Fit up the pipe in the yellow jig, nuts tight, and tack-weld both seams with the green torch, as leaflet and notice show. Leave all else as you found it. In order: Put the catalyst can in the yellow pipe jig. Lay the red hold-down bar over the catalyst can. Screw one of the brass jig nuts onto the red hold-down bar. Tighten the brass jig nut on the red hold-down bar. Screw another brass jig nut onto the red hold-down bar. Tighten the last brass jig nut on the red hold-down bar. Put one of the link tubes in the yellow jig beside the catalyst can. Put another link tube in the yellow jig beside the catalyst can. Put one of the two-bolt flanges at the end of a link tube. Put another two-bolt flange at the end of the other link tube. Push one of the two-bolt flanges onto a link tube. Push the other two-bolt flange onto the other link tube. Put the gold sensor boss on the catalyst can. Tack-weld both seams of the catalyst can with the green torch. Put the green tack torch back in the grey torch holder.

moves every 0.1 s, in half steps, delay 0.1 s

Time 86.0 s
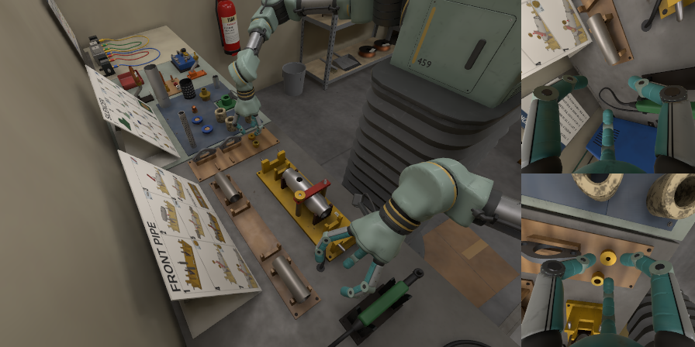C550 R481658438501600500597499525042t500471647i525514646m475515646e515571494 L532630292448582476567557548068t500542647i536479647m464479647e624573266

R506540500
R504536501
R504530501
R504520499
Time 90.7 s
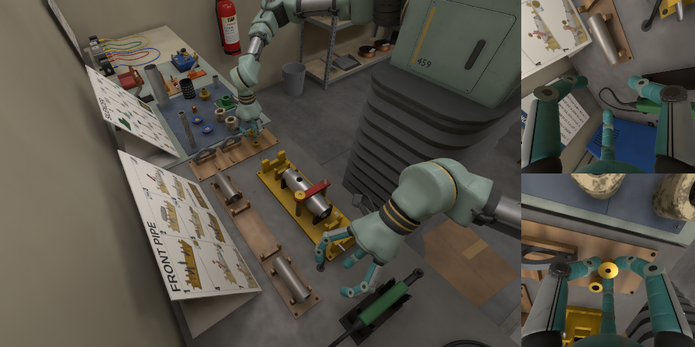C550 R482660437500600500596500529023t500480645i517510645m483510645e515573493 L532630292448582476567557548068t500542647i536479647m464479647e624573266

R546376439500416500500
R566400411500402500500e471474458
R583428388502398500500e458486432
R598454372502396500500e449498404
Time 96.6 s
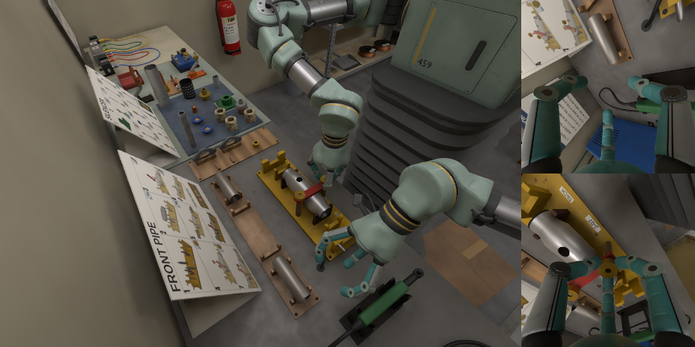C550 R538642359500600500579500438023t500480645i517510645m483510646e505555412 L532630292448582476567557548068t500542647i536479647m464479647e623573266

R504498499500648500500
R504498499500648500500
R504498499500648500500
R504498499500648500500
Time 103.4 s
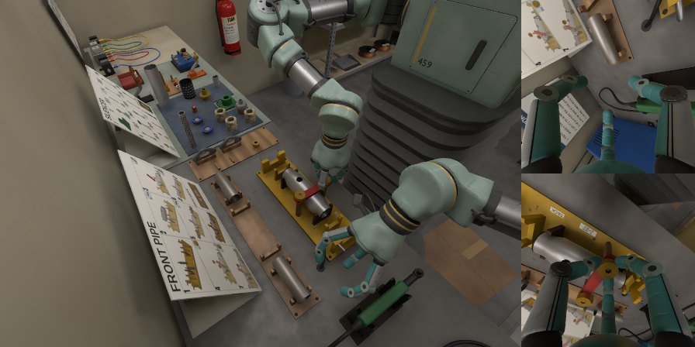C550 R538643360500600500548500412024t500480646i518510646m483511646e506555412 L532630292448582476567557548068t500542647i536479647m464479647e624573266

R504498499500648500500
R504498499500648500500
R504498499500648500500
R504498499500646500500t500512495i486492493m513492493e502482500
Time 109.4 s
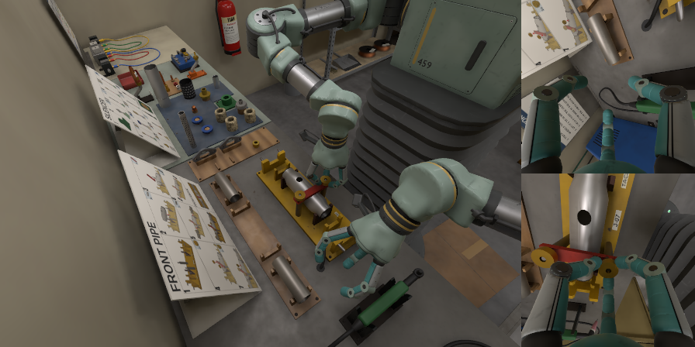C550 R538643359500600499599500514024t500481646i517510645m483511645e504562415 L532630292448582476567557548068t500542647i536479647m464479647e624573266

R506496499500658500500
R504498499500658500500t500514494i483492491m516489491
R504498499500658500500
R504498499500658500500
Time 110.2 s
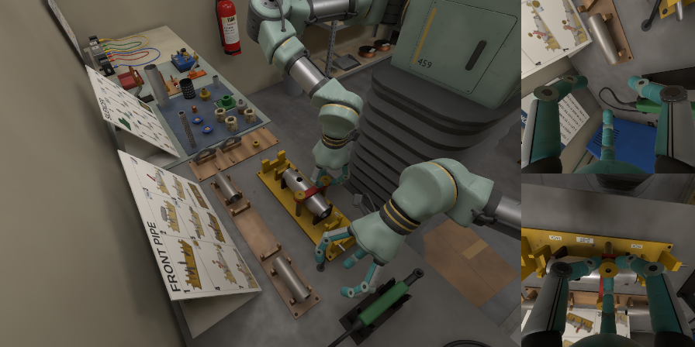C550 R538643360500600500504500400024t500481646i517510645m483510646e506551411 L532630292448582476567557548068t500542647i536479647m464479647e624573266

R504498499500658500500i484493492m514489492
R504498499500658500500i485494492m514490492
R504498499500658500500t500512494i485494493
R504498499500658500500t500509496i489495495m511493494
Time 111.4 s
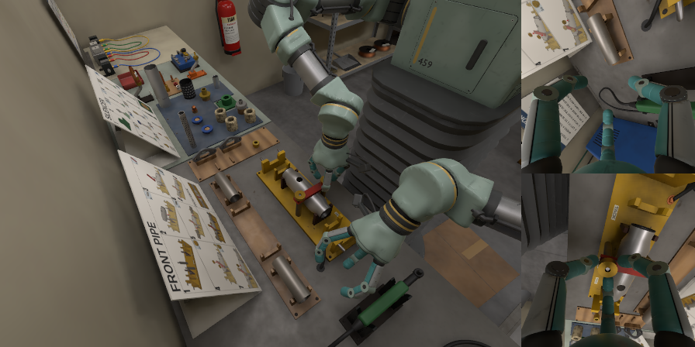C550 R538643359500600500404500470033t500476647i521512646m479512646e510542406 L532630292448582476567557548068t500542647i536479647m464479647e623573266

R504500501500348500500i502501501m499501500
R506500499500348500500t500499500
R506500499500348500500m499500500
R504500499500348502500m499500500
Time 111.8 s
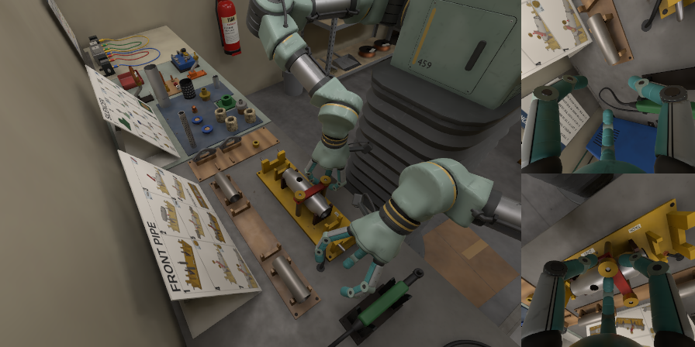C550 R538643359500600500455500411037t500474647i523513647m477513646e507548409 L532630292448582476567557548068t500542647i536479647m464479647e623573266

R504500499500348502500
R504498499500348500500
R504500501500348500500
R504498499500348500500
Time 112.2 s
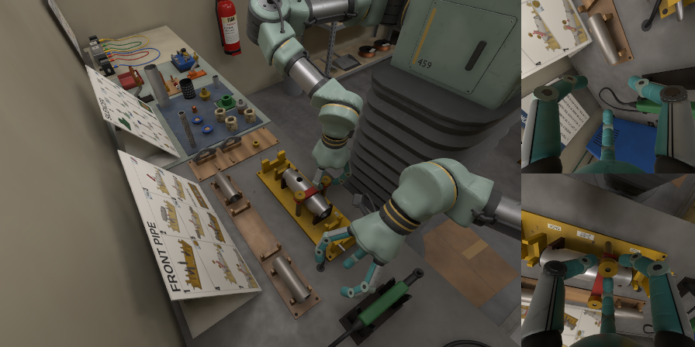C550 R538643359500600500542500409038t500473647i523514647m477513646e506553411 L532630292448582476567557548068t500542647i536479647m464479647e624573266

R504500501500348502500
R504500499500348502500
R504500499500348502500e492550525
R504500499500348500500
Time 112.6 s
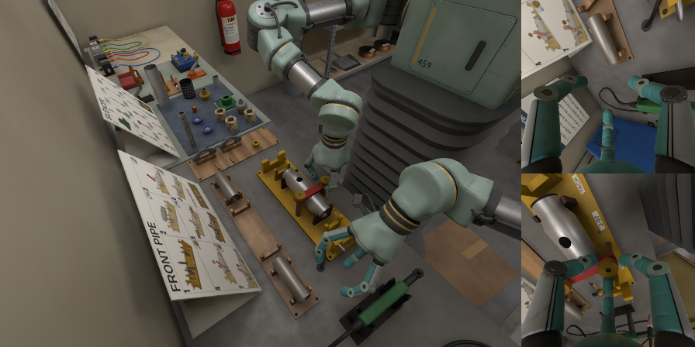C550 R538643359500600500595500467038t500473647i523514647m477513646e505557413 L532630292448582476567557548068t500542647i536479647m464479647e624573266

R504500499500350500500
R504500499500350500500t500505500i496498500m503498500
R504500501500348502500i496497500m504498500
R504498499500356502500t500505500i496497500m504498500
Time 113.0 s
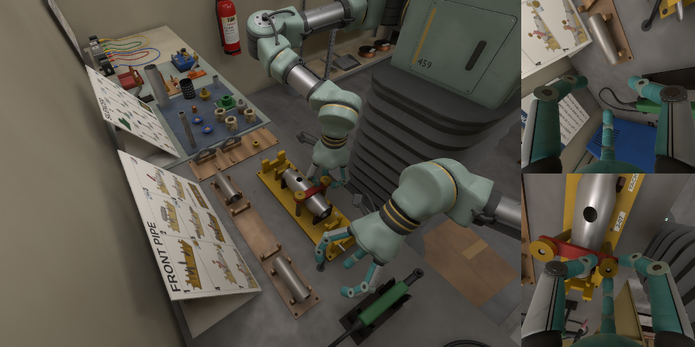C550 R538643359500600500589500545034t500475647i522513647m478513646e504563415 L532630292448582476567557548068t500542647i536479647m464479647e624573266

R506498500500392500500t500504500i496497500m504498500
R506498499500436500500t500502499i497499499m502499499
Rt500509496i489494495m510494495
Rt500515493i483489490m518490490
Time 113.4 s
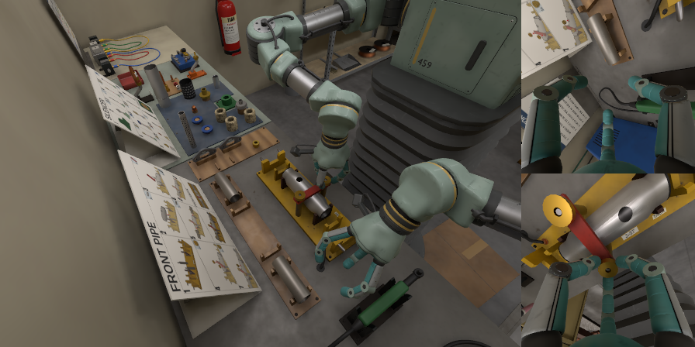C550 R538643359500600500552500585027t500479647i518511647m481511646e504567416 L532630292448582476567557548068t500542647i536479647m464479647e624573266

Rt500515493i482489489m518490490
Ri483489490m517491491
R506498499500506500500t500516492i480487488m520489489
R506498499500542500500t500524486i472482479m529484480
R504498499500582500500t500525486i471481478m530484479
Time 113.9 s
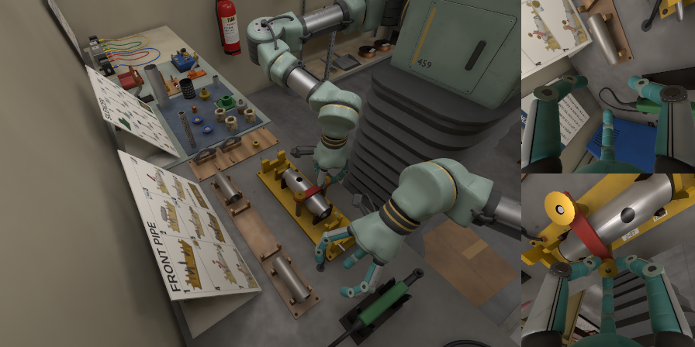C550 R538643359500600500551500586023t500481646i516510646m482510645e504567416 L532630292448582476567557548068t500542647i536479647m464479647e624573266

R504498499500616500500i470482478
R504498499500634500500i469483477m528482479
R504496499500640500500e497480505
R504498499500642500500
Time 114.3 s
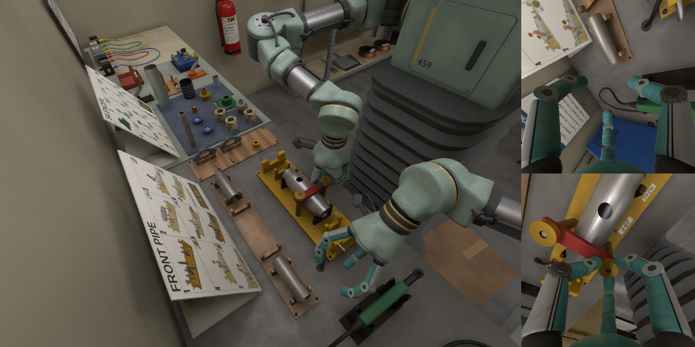C550 R538643359500600500585500552023t500481646i518509646m484511645e504564415 L532630292448582476567557548068t500542647i536479647m464479647e624573266

R504496499500642500500
R504496499500642500500
R504496499500642500500
R504496499500642500500
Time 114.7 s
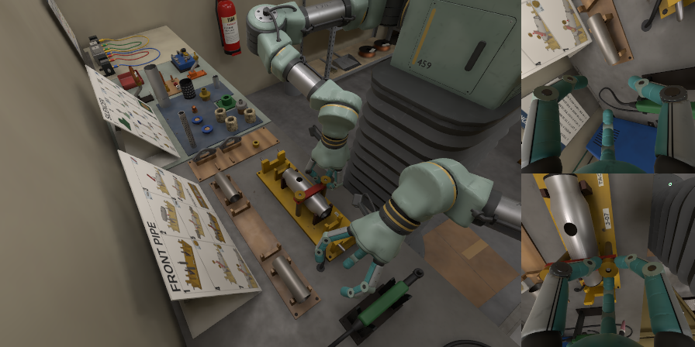C550 R538643359500600500598500480023t500481646i517509646m484510645e505559414 L532630292448582476567557548068t500542647i536479647m464479647e624573266

R504496499500642500500e499486504
R504496499500642500500
R504496499500642500500
R504496499500642500500
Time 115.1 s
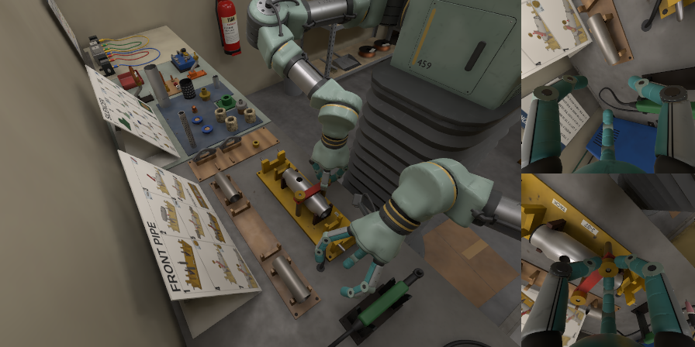C550 R538643359500600500565500424023t500481646i517509646m484510645e505555412 L532630292448582476567557548068t500542647i536479647m464479647e624573266

R504496499500642500500t500525485i468484477m527481479
R504496499500644500500
R504496499500644500500
R504496499500640500500
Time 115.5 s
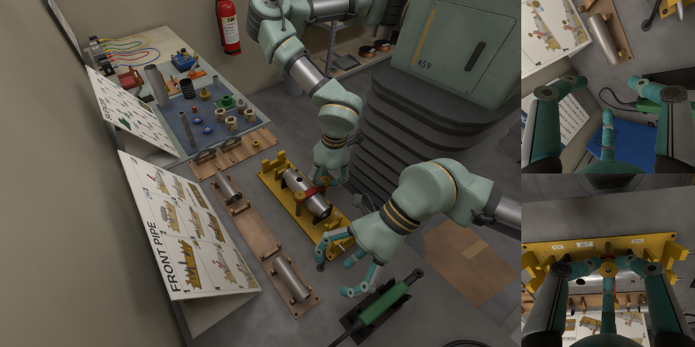C550 R538643360500600500486500401023t500481646i517509646m484510645e507550410 L532630292448582476567557548068t500542647i536479647m464479647e624573266

R504496499500628500500
R504496499500608500500
R504496499500576502500
Ri467486477m525479480
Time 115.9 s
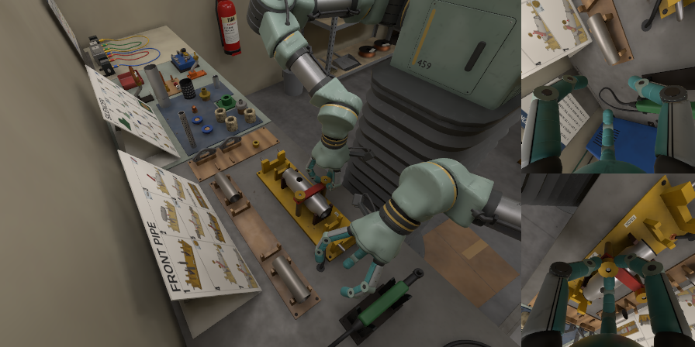C550 R538643360500600500426500432023t500481646i518507646m485511645e508545408 L532630292448582476567557548068t500542647i536479647m464479647e624573266

hold
R505496497i465489477m522477481
hold
Ri464490477m522476480
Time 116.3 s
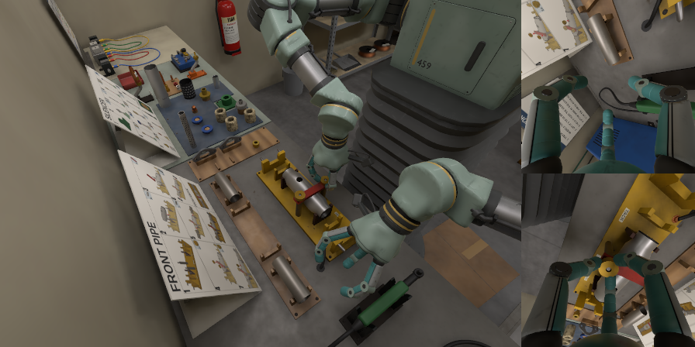C550 R538643360500600500415500447023t500481646i519506646m486512645e509544407 L532630292448582476567557548068t500542647i536479647m464479647e624573266

R505496497500504500500
R505496497500512500500
R505496497500524500500t501525485m522475480
R505496497498534500500
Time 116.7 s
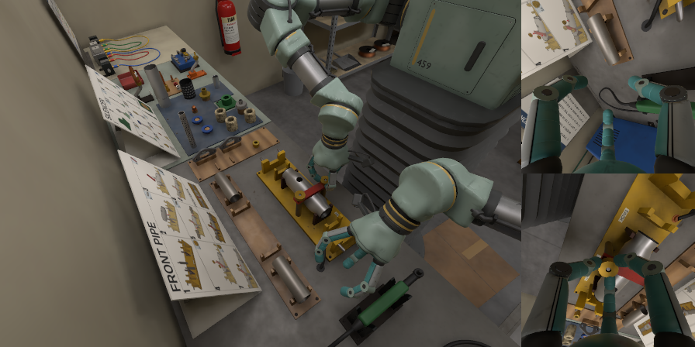C550 R538643360500600501415500448023t500481646i519507646m486512645e509544407 L532630292448582476567557548068t500542647i536479647m464479647e624573266

R505496497498536500500t501525485i464490476e491506515
R505496497498528500500
R503496497500518500500
Rt501525485i463491476m521474479
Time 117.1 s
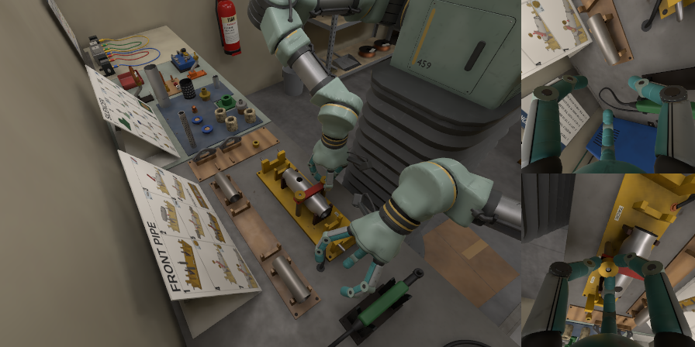C550 R538643360500600500408500461023t500481646i519507646m486512645e509543407 L532630292448582476567557548068t500542647i536479647m464479647e624573266

hold
Rt501525485i463492476m521473479
Rt501526485
Rt501520490i471490483m519480485
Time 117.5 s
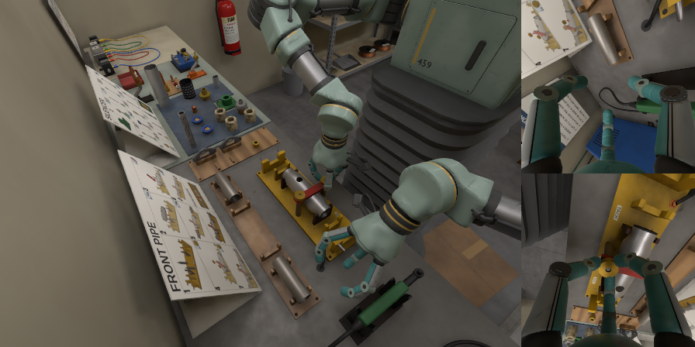C550 R538643360500600500406500465023t500481646i519507646m485512645e509543407 L532630292448582476567557548068t500542647i536479647m464479647e624573266

Rt500507497i489498496m506493496
Rt500499500i500501500m499500500
Rt500498500i501502500m498501500
R506498499t500498500i502502500m497501500
Rt500498500i503502500
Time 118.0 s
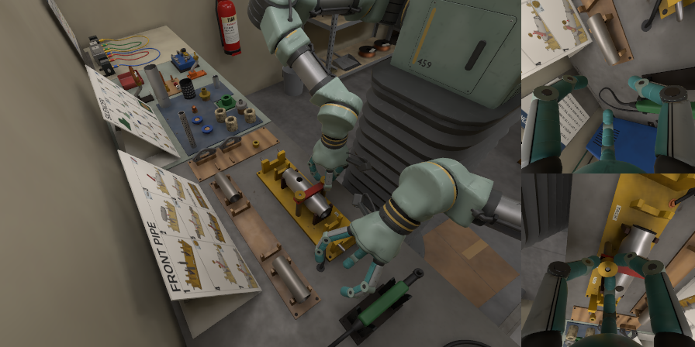C550 R538643359500600500406500466027t500478646i520507646m484513646e509543407 L532630292448582476567557548068t500542647i536479647m464479647e624573266

Rt500499499m498501500
Rm499500500
R504500501
Rt500499500i500502500m498500500
Rt500498501i500503500m497500501
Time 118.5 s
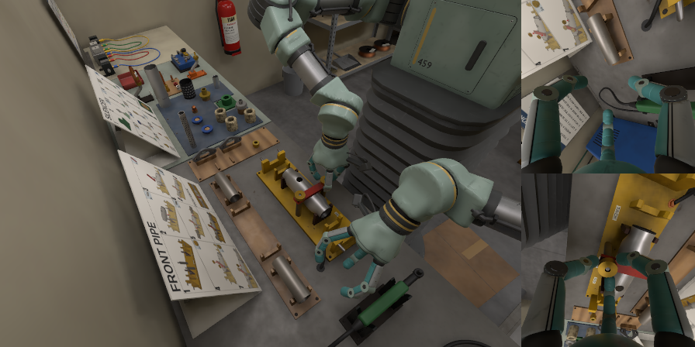C550 R538643359500600500406500466032t500476646i523509646m481514646e509543407 L532630292448582476567557548068t500542647i536479647m464479647e623573266

Ri500503500m497500501
Rm497499501
Ri500502500
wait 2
R504486499 L497510503498500500500
R499472502499500502500t500495500i504502500m496503500 L484522510498500499500
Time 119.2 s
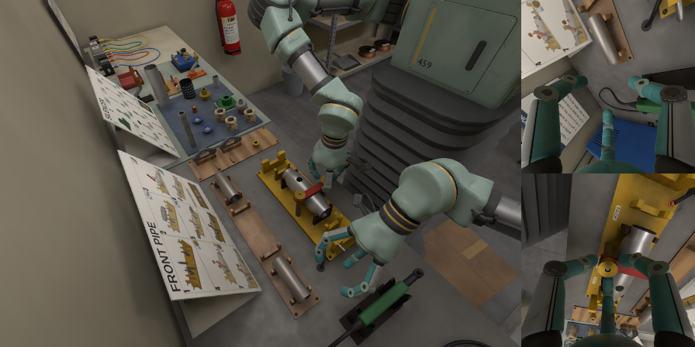C550 R538643359500600500406500466036t500474646i523513646m478513647e509543407 L532630292448582476567557548068t500542647i536479647m464479647e623573266

R469460510496498509500t500487500i511506500m489507500 L464548520493500498500
R433458521492494517500t500485500i513508500m487508500 L444570531491500498500
R393464533487490524500 L429586539487500499500
R366470542483488529500 L424590542487500499500
